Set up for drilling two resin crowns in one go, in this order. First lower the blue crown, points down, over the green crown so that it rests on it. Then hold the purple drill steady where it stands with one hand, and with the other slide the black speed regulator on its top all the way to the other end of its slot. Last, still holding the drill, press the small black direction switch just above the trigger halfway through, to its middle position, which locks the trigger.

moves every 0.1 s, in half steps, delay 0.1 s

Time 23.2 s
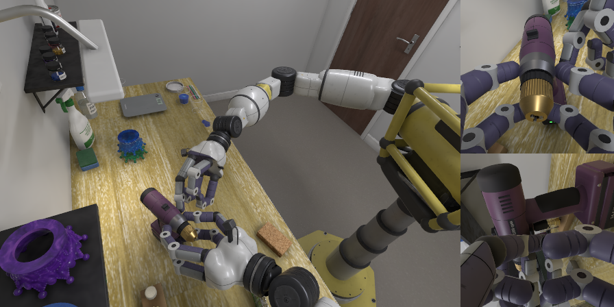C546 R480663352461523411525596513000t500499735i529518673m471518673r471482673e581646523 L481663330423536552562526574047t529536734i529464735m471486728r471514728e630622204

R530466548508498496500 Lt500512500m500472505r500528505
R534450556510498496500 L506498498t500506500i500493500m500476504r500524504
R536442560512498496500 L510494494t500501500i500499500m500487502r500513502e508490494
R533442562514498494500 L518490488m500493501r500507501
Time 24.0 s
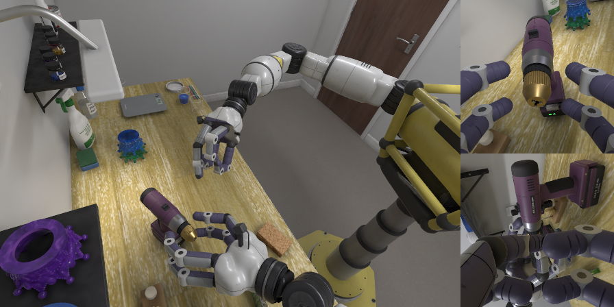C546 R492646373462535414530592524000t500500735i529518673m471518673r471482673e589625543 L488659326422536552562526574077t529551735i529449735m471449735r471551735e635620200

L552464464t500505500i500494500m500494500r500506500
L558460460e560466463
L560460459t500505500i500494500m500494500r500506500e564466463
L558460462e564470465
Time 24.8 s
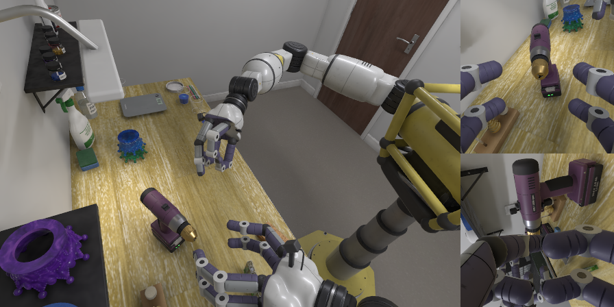C546 R493645374463536414530592526000t500500735i529518673m471518673r471482673e590624544 L510645311422536552562526574099t529562735i529438735m471438734r471562734e659612186

L502496498
hold
L500500500
hold
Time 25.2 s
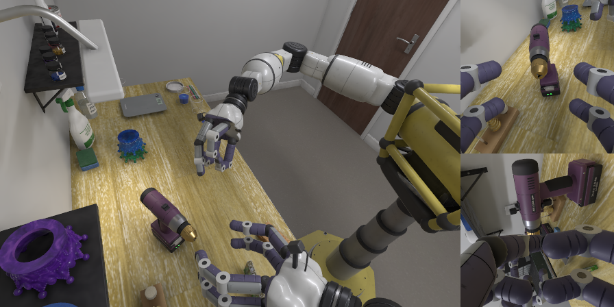C546 R493645374463536414530592526000t500500735i529518673m471518673r471482673e590624544 L510644311423536552562526574100t529563735i529438735m471438734r471562734e660611185

hold
Rt502494502i500501506m500501506r500499506
Rt508466510i500515533m500515533r500485533
Rt517429511i500552558m500552558r500448558
Rt523405500i500578552m500577552r500422552
Rt520422490i500574526m500573526r500426526
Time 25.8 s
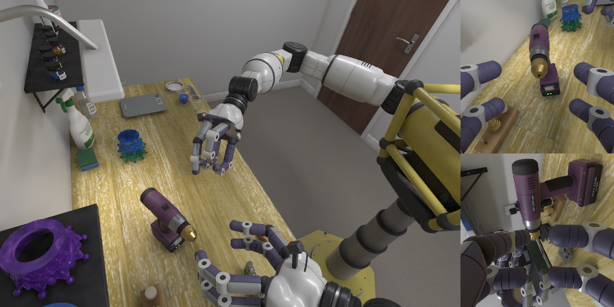C546 R493646374463536414530592526047t509463745i529536710m471536710r471464710e590624544 L510644311423536552562526574100t529563735i529438735m471438734r471562734e660611185

R500500502
Rt505483494i500523498m500524498r500477498
Rt502495497m500512498
Rt501498499
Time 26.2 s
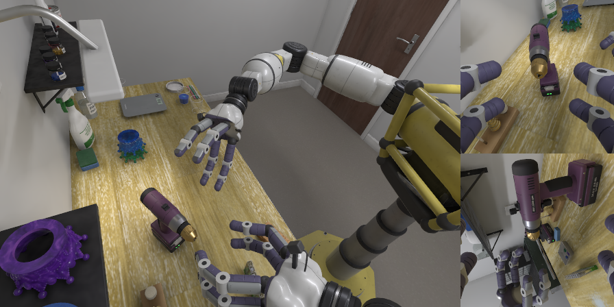C546 R493646374463536414530592526200t528385736i529611736m471610736r471389736e590624544 L510644311423536552562526574100t529563735i529438735m471438734r471562734e660611185

hold
Rt500499500
hold
hold
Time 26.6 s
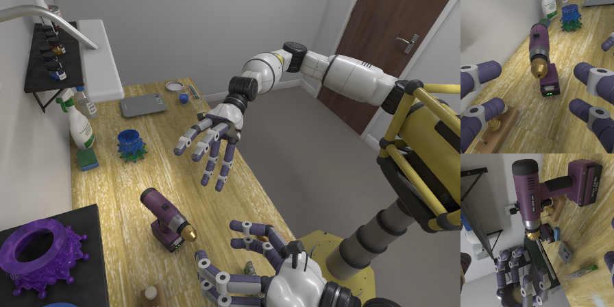C546 R493646374463536414530592526202t529383735i529617735m471617735r471383735e590624544 L510644311423536552562526574100t529563735i529438735m471438734r471562734e660611185

hold
hold
hold
hold
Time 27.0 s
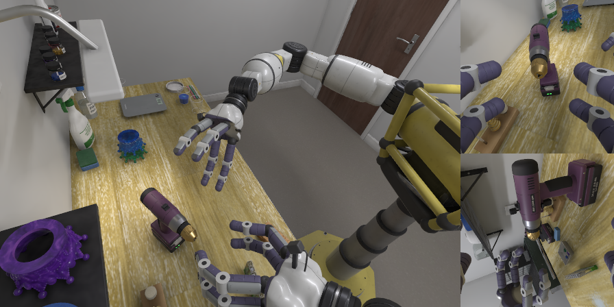C546 R493646374463536414530592526202t529383735i529617735m471617735r471383735e590624544 L510644311423536552562526574100t529563735i529438735m471438734r471562734e660611185

hold
hold
hold
hold
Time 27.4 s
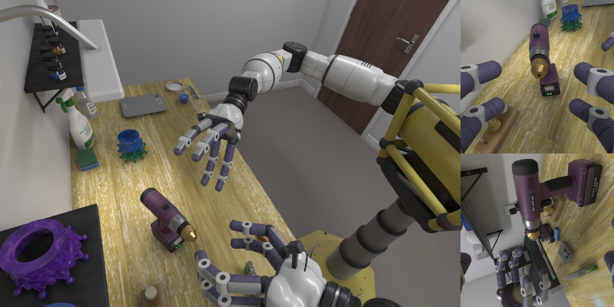C546 R493646374463536414530592526202t529383735i529617735m471617735r471383735e590624544 L510644311423536552562526574100t529563735i529438735m471438734r471562734e660611185

done
